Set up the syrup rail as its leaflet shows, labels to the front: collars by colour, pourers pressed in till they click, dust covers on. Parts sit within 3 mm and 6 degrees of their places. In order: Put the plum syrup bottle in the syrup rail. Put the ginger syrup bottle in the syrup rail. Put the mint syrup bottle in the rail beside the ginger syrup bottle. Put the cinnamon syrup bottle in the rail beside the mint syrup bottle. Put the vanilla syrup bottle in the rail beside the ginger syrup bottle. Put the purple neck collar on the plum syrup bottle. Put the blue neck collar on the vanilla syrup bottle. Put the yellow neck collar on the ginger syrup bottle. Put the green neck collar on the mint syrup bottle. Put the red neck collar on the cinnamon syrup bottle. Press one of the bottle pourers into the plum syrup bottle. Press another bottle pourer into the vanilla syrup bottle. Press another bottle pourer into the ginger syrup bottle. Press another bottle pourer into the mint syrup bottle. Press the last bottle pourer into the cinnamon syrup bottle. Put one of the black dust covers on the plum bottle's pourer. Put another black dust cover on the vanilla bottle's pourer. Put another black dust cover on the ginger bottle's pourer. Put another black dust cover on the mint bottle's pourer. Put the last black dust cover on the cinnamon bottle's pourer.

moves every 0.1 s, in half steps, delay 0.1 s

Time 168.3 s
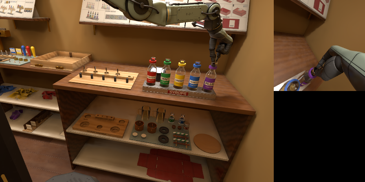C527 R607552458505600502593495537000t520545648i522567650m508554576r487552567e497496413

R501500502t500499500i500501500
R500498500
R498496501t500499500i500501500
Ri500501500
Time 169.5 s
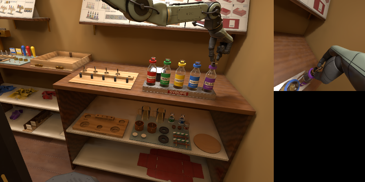C527 R607551458505600502593495537009t519536648i521576650m508553585r487549578e497496413

R498456501
R487452505m500500503
R468452512
R445468521
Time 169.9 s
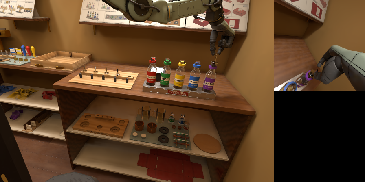C527 R606542459505600502593494537009t519536648i521576650m508553588r487549580e496497413

R427488529
R415506533
R409518535
R406526537
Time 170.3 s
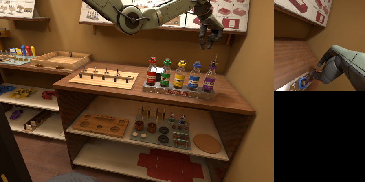C527 R588538465506600502593494536009t519536648i521576650m508552589r487549580e483514416

R404530538
R406532537499498503500
R406534537
R406536537
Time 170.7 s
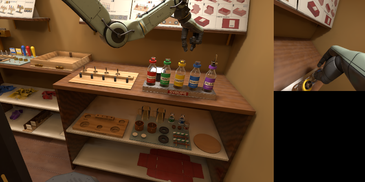C527 R567545473506600502593494537009t519536648i521576650m508552589r487549580e469526417

R406536537
R406534537
R406534537
R406534537
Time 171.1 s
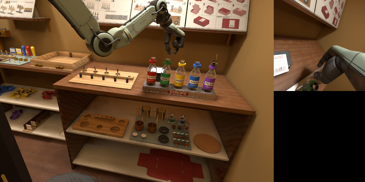C527 R546552481505600502593494537009t519536648i521576650m508552589r487549580e454535417

R406534537
R407532536
R407532536
R407532536
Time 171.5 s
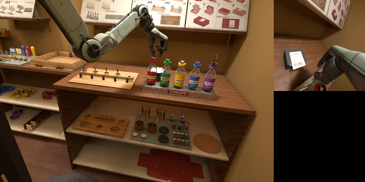C527 R526559489505600502593494537009t519536648i521576650m508552589r487549580e441540416

R406532537
R407532536
R407532536
R407532536500498500500
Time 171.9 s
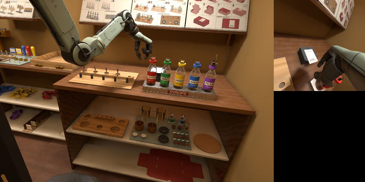C527 R505566497505600502593494537009t519536648i521576650m508552589r487549580e431544414

R407534536
R407534536
R409538535
R414540534
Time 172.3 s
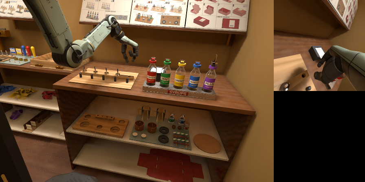C527 R484574505506600502592494538009t519536648i521576650m508552589r487549580e423545413

R422544529
R437548523
R464548514
R487544505
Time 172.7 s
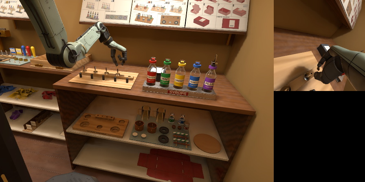C527 R468584511506600502592494538009t519536648i521576650m508552589r487549580e419546413

R497544502
R500542500
R499534498
R500522500
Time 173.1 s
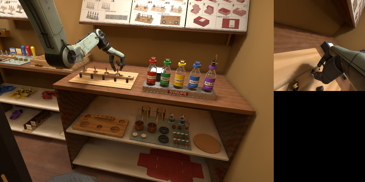C527 R467594512505600502592495538009t519536648i521576650m508552589r487549580e419546412

R500510500
hold
hold
Ri500499500
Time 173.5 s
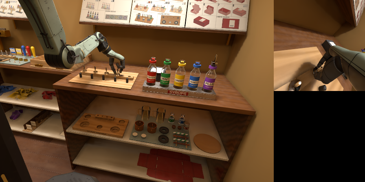C527 R467596512505600502592494538009t519536648i521576650m508552589r487549580e419546411

Rt500503500i500496500
Rt500504500i500495500
Ri500495500
Rt500503500i501495500
Rt500503500i501495500
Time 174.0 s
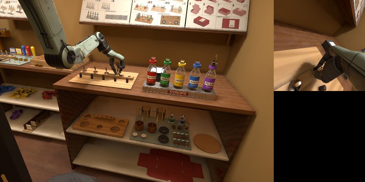C527 R467596512505600502592494538003t520540648i521571650m508552589r487549580e418546411

Rt500503500i501495500
Rt500503500i501495500
Rt500499500i500499499
Rt500504499i500494498m500500499r500500499
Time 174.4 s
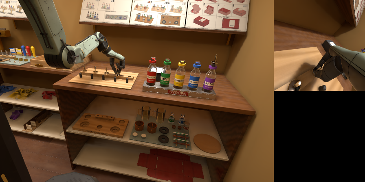C527 R467596512505600502592494538000t520542649i522567651m508553589r487549580e419546411

Rt501509497i501491496m500500496r500500496
Rt501513496i502488496
Rm500500496r500500496
Rm500500496r500500497
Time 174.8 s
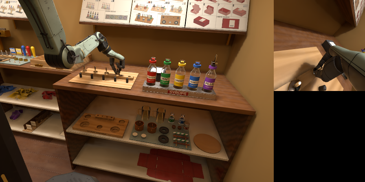C527 R467596512505600502592494538000t519543648i522565650m508553586r487549576e419546411

Ri502488496m500500496r500500497
Rt502512496m500500496r500500497
Rt502513496m500500496r500501497
Ri502488495m500500496r500501497
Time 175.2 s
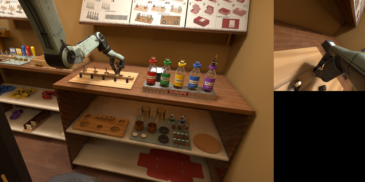C527 R467596512505600502592494538000t519543648i522565650m508553581r487549572e418546411

R500490500m500500497r500501497
R500476500m500501497r500501497
R500464500
R502454499
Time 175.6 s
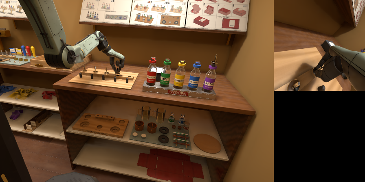C527 R467592512505600502592494538000t519543648i522565650m508553576r487551568e419546412

R510442497
R521428492
R539424484
R556426477
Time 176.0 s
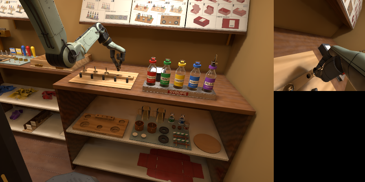C527 R470578510505600502592494538000t519543648i522565650m508554576r487551568e421545413

R569436471498498501500
R579446468
R582456466
R585462464500500500500
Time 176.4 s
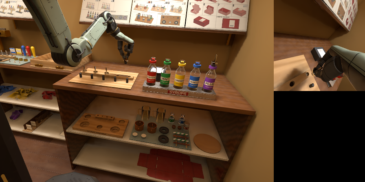C527 R484566505505600502592495539000t519543648i522565650m508554576r487551568e425544415

R588466465
R590470464
R589474462
R590474464
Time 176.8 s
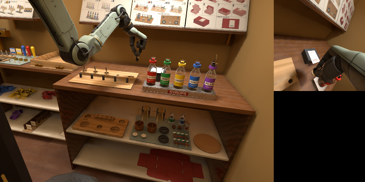C527 R506558496504600502592495539000t519543648i522565650m508554576r487551568e436542416

R590474464499498498500
R589472462t503513496r500501499
R589474462
R589474462
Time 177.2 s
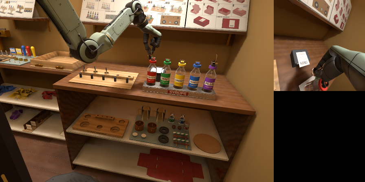C527 R526552487504600502591495540000t519543648i522565650m508554576r487551567e447538417

R590474464
R590472464
R589472462502498499500
R589474462
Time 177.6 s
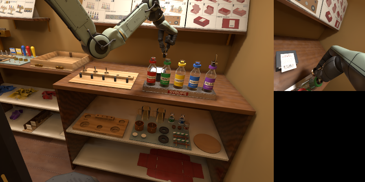C527 R546546479504600502591495540000t519543648i522565650m508554576r487552567e460532417

R589474462
R590476464
R590482464
R592486463
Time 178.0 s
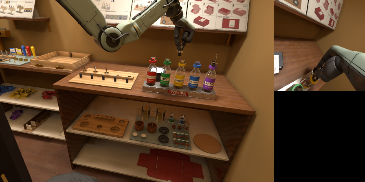C527 R566541471504600502591495541000t519543648i522565650m508554576r487552567e473523415

R585498464
R574512468
R548520479501500497500
R523522491
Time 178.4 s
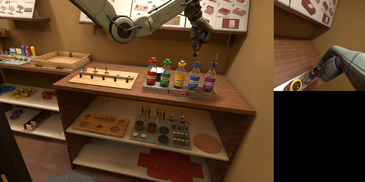C527 R583541464504600502591496541000t519543648i522565650m508554576r487552567e482516413

R506516499
R498506501
hold
hold
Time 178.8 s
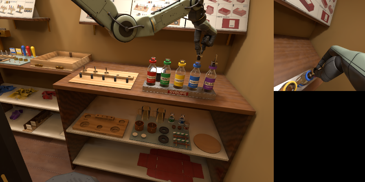C527 R586544463505600502591495541000t519543648i522565650m508554576r487552567e483515412

hold
R501502502
R501504502
R501508502t504514496i502489496
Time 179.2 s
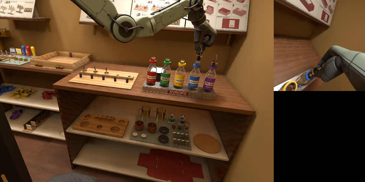C527 R586545463505600502591495541000t519543648i522565650m508554576r487552567e483516412

R500510500
R500510500
R500510500
R500510500
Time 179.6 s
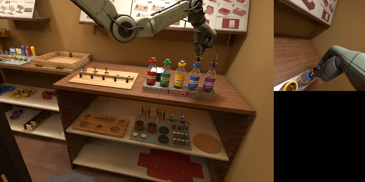C527 R586547463505600502591495541000t520544648i522565650m508554576r487552567e482516412

R498510501
R498510501
R500510500
R500508500
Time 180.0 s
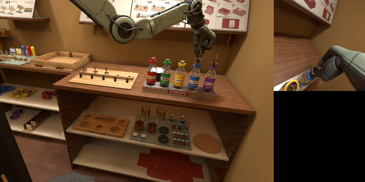C527 R586549463505600502591495541000t520544648i522565650m508554576r487552567e482517412

R500510500
R500510500
R500510500
R500510500
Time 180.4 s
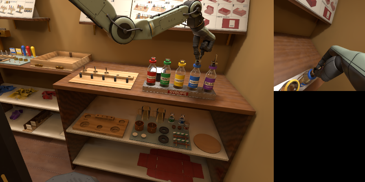C527 R586551463505600502591495541000t520544648i522565650m508554576r487552567e481517412

R500510500
R500514500
R500518500
R500520500
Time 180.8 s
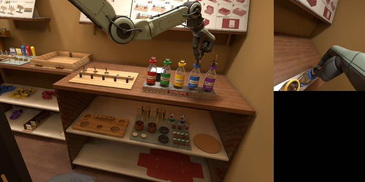C527 R586552463506600503591494541000t520544648i522565650m508554576r487552567e481517412

hold
Rt502513496
hold
hold
R500512500t501508497i501492497
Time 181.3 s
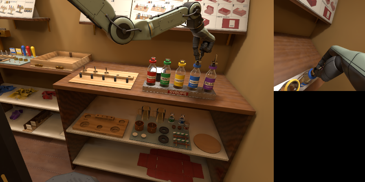C527 R586552463506600503591494541000t520544648i522565650m508554576r487552567e481517412

R500506500t500502499i500498499
R501502502t501500500i500501500
R501498502t501500500
Rt501500500i500501500
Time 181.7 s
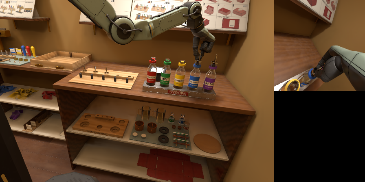C527 R586552463505600502591495541000t520542648i522567650m508554576r487552567e481517412

Rt500499500i500501500
Rt500497500i499504500
R500498500t500493500i499509500m500499505r500498505
Rt500493500i499508500r500497507
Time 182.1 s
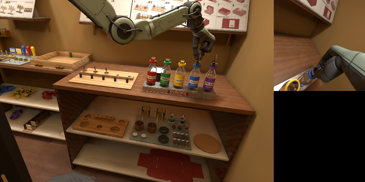C527 R586552463505600502591495541005t520538648i522571650m508553577r487551568e481517412

Rt499497500m500499509r500497508
Rm500500505r500499507
R500488500t500502500m500501505r500500505
R500474500m500500503r500500504
